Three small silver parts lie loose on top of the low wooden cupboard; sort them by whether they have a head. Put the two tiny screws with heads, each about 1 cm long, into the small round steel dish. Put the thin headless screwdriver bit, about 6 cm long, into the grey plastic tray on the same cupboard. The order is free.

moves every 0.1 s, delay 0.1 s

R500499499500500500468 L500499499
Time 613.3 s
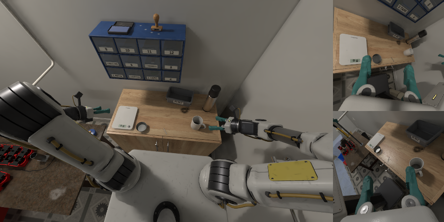C557 R559647329432559544564518575072e584558254 L416638345558558557581462457072e430551285

R493502506499501499500
R481506515498503496500
R468509526496505494500
R460511532495507492500
R455512534495508492500
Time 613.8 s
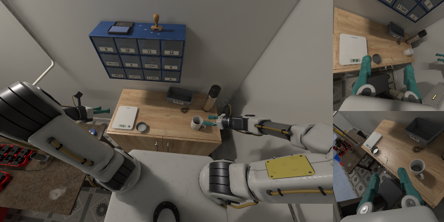C557 R550649336437564545568517571040e585558259 L416638345558558557582462457072e430551285

R454513533495509491500
R452512529495509491500
R449513523495509490500
R447513516495510490500
R446513509494510490500
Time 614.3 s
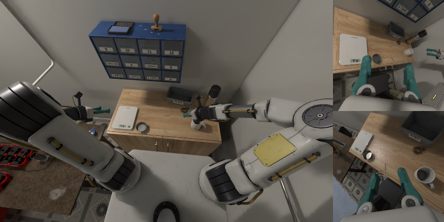C557 R526657351454577545580512559040e582560281 L416638345558558557582462457072e431551285

R446513503494510490500
R445512498494509490500
R451511495495508491500
R459509494496507492500
R473506495497505495500
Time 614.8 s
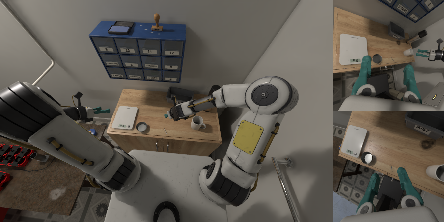C557 R503663353472586543588505547040e562561301 L416638345558558557582462457072e431551284

R488502497
hold
hold
hold
hold
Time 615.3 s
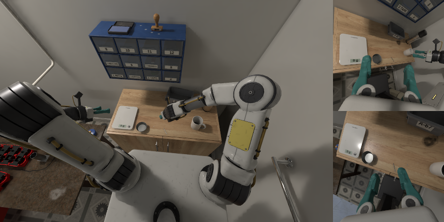C557 R495665352478588541590503543040e557563305 L416638345558558557581462457072e431551284

hold
R501499498
hold
hold
hold
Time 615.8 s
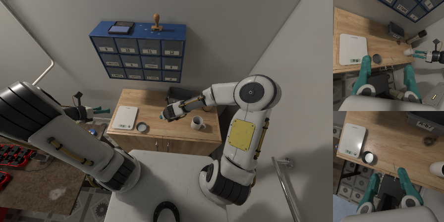C557 R495665352478588541590503543040e557563305 L416638345558558557581462457072e431551284

L501500499
R501502499e498502499 L501502499e500503500
R501507499e498507499 L501507499e500508500
R501513499e499514499 L501513498e500514500
R501518499e500519500 L501518498e500519500
R501523498e500523502 L501523499e499522501
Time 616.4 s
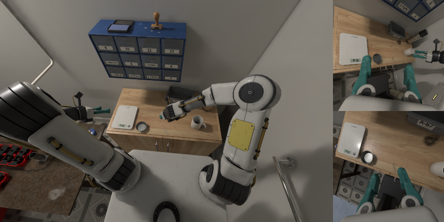C557 R495665352478588541590503543040e556564305 L416638345558558557581462457072e431552285

R501527498e500526504 L501526499e497524502
R501526499e500525503 L501525499e497524502
R501523499e500523501 L501523498e499523500
R501521499e500522500 L501521498e500522500
R501520498e500522499 L501520498e501522499
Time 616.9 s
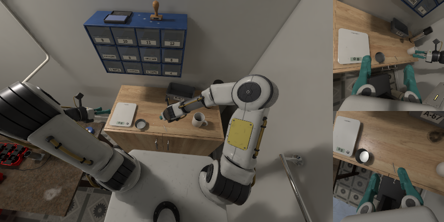C557 R496667352478588541590503543040e556564306 L416640345558558557581461457072e430551285

R501520499e500522499 L501520499e501522500
R501521499e500523500 L501521499e500523500
R501523499e500524501 L501522499e499523501
R501522499e499523500 L501522499e500523500
R500521499e499522500 L501521499e500523500
